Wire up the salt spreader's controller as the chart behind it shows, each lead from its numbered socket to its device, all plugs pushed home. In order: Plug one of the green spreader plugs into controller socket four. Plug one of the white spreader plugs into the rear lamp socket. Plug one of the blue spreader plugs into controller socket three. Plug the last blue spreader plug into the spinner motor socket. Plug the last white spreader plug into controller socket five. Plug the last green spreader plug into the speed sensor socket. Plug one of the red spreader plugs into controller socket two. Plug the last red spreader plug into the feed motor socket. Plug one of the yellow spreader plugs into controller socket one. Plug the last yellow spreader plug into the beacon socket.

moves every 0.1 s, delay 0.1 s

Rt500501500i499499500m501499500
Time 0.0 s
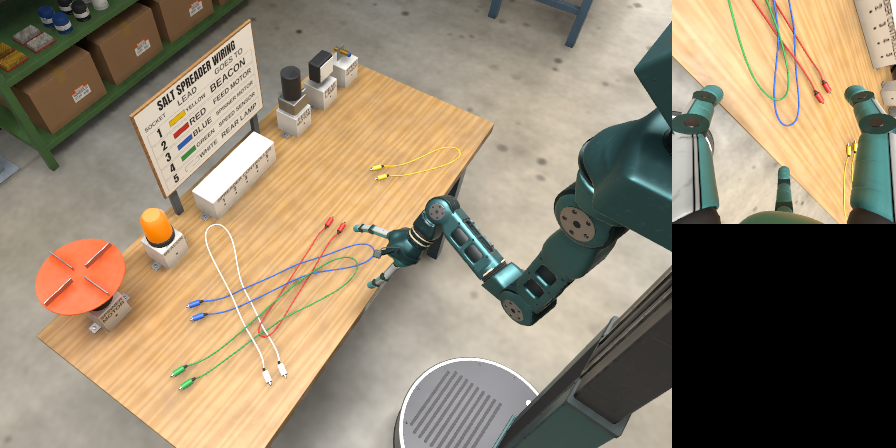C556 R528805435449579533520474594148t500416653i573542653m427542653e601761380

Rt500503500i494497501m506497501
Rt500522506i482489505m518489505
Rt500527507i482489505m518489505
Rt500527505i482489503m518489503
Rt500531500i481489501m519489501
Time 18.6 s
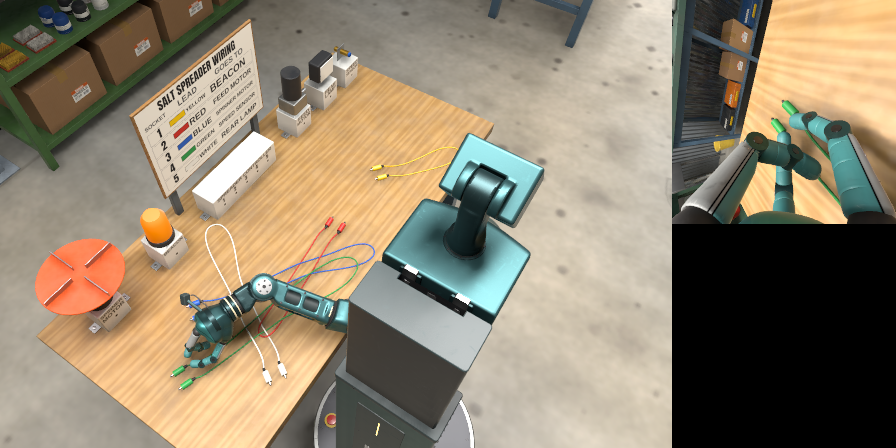C556 R413820369441566453552575540025t500529606i514508652m486508652e520809389

R494518498
R498513499
R499509499
R499506500
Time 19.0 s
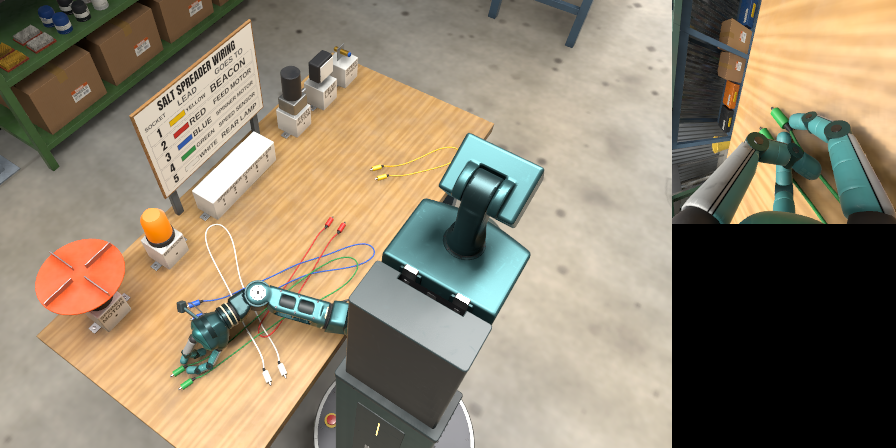C556 R410827368440565453551576540024t500529606i514508652m486508652e518808389

R500505500i501500501m499500501
Ri502501502m498501502
Ri503501503m497502503
Ri492496499m509495498
Ri485491492m515492492
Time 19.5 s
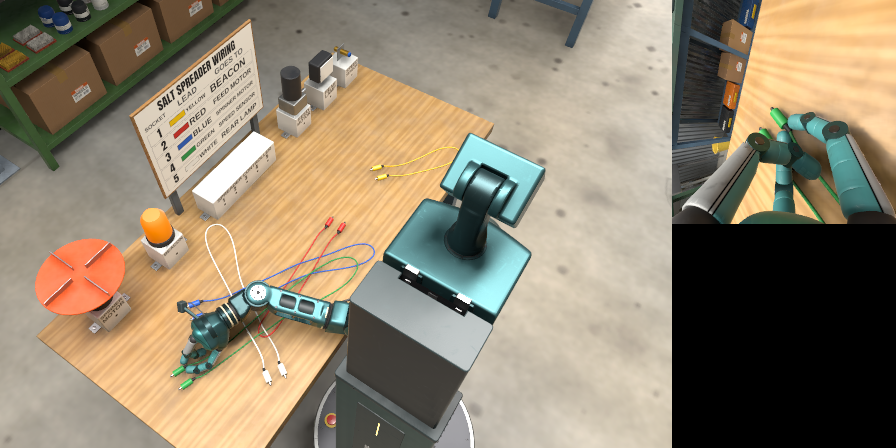C556 R410827368440565453551576540022t500529606i513507653m487507653e518808389

Ri487492492m513492492
Ri491495494m510495494
Ri492496494m509496494
Ri492496495m509496495
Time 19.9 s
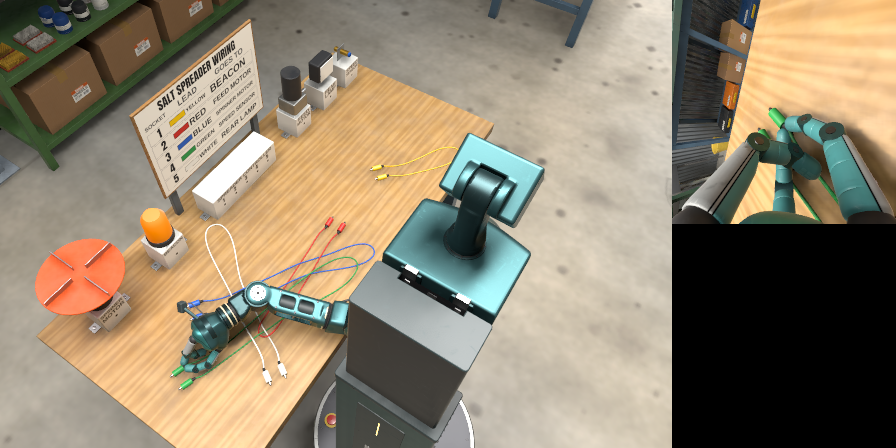C556 R410828368440565454551576540017t500529606i509505651m491505651e518808389

Rt500500498i492496495
hold
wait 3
R501497499
R501491500
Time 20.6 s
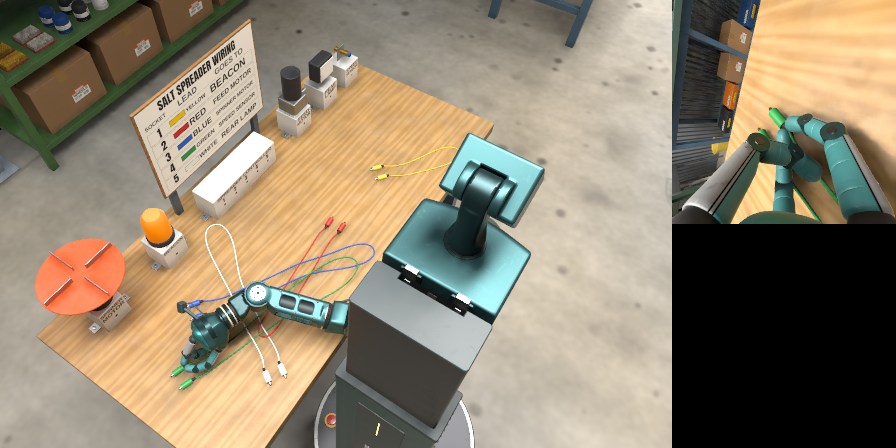C556 R410828368440565454551576540017t500529604i509505651m491505651e518808389

R503485507500501500500t500500502
R507483517500503500500
R513486529500506500500
R517489539500510500500t500500498
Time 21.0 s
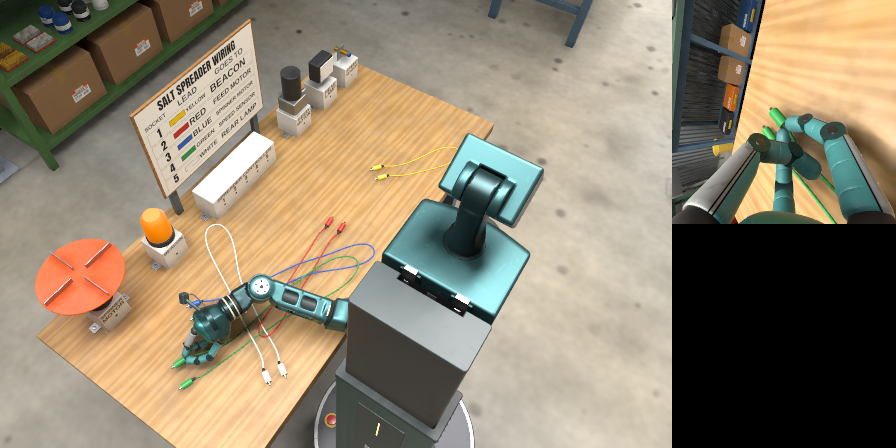C556 R412822373439565456553576539017t500529606i509505651m491505651e519809390

R520492545500513500500
R521493548500514500500
R521495549500514500500
R521496549500513500500
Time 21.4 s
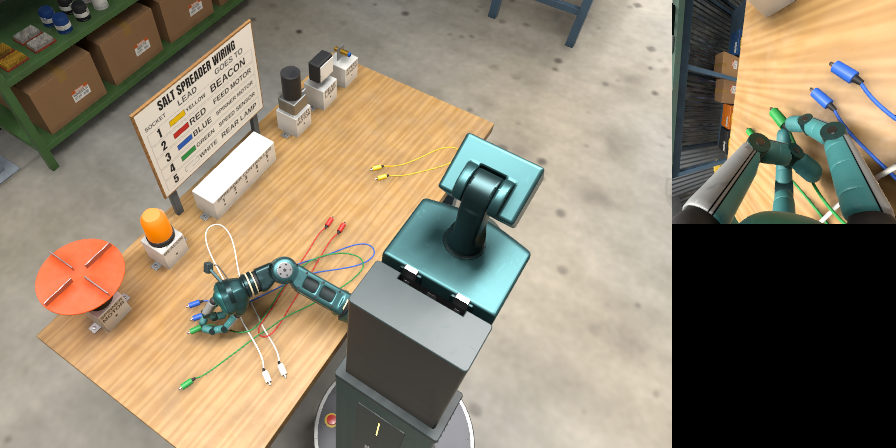C556 R422818396431565470560576526017t500529604i509505651m491505651e530813393

R521497549500513500500
R520498549500513500500
R520499549500513500500
R520499550500513499500
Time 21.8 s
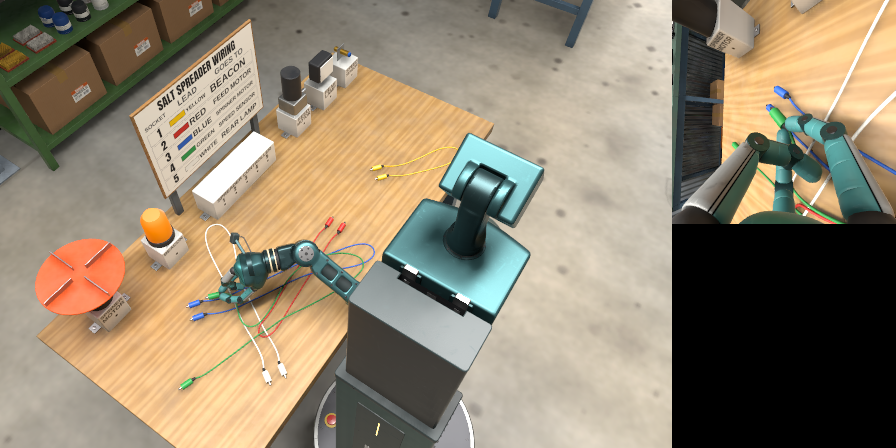C556 R429817415426565481563576516017t500529604i509505651m491505651e535815395

R520499550501514499500
R520499549501514500500
R519500549500513500500
R519500549500513500500
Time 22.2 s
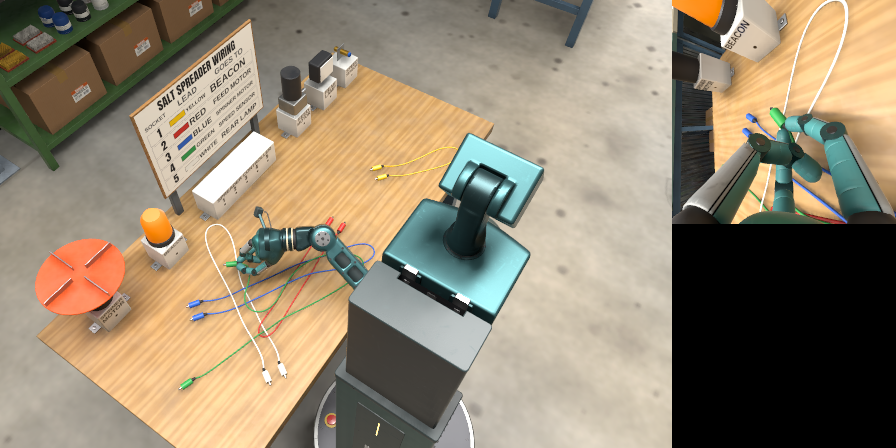C556 R439817439424565498565576501017t500529604i509505651m491505651e540815399

R519500550500514500500
R518500550500514500500
R518501550501513500500
R517501551501514500500
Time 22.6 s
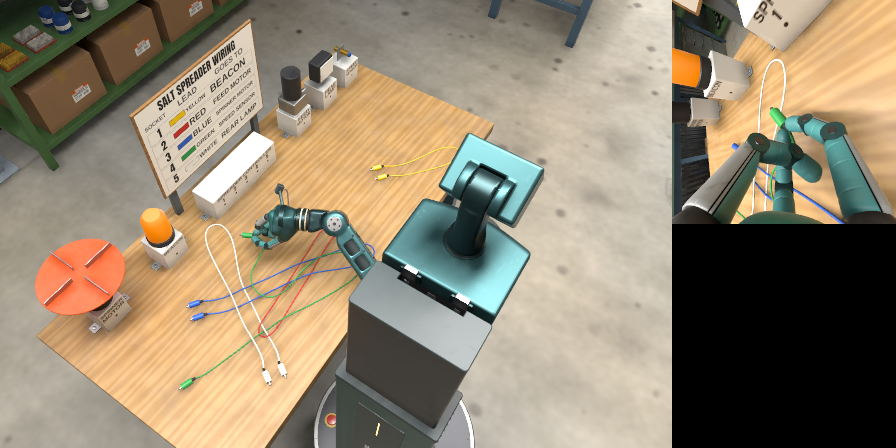C556 R448817461425565513564576489017t500529604i509505651m491505651e541815404

R517501551500514499500
R515501551500514499500
R514502551500515500500
R512503551501516500500
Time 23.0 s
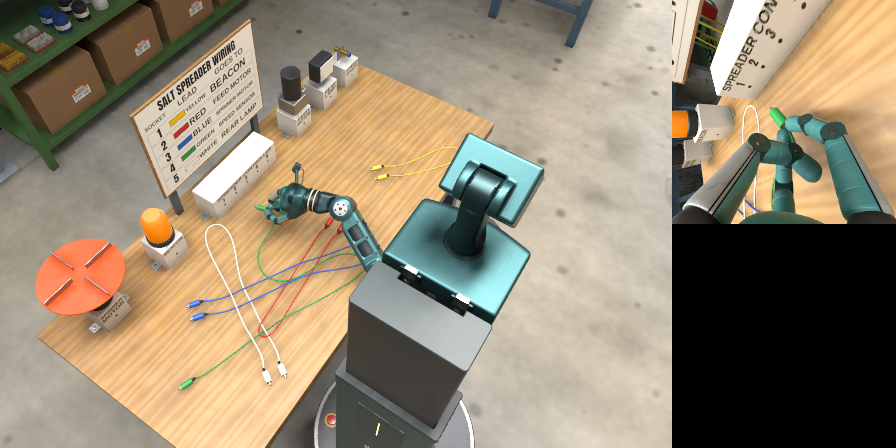C556 R454817481429566526561575477017t500529604i509505651m491505651e541813409

R509503548501515500500
R505504544500514500500
R498504534500511500500
R493504524501508500500
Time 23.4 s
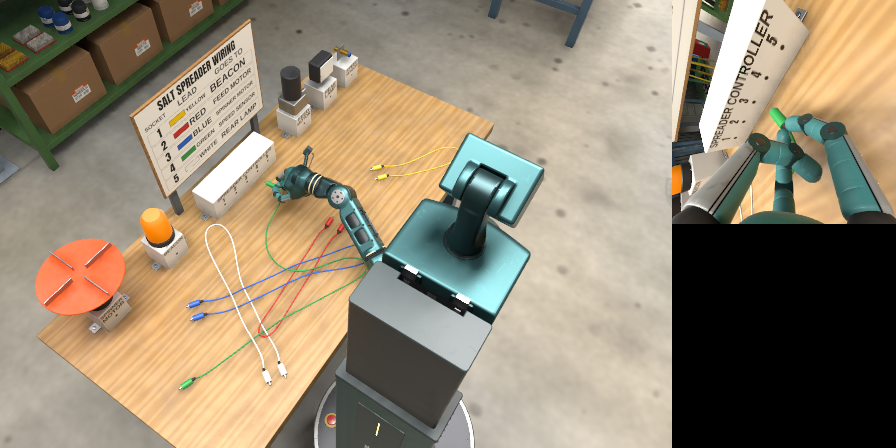C556 R457819503437565541554576463017t500529604i509505651m491505651e537808418

R494503511
R498501503
hold
R500500499500501500500
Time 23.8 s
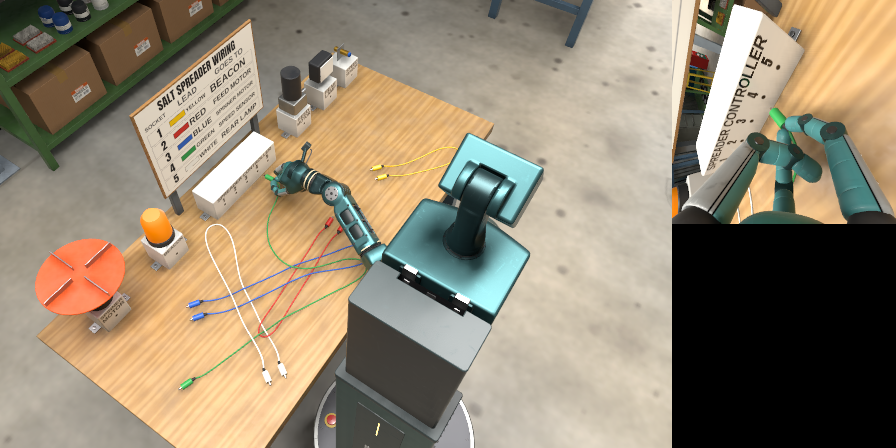C556 R456820506438565544553576462017t500529604i509505651m491505651e536807419

hold
hold
R496500504501499501500
R493501508502499503500
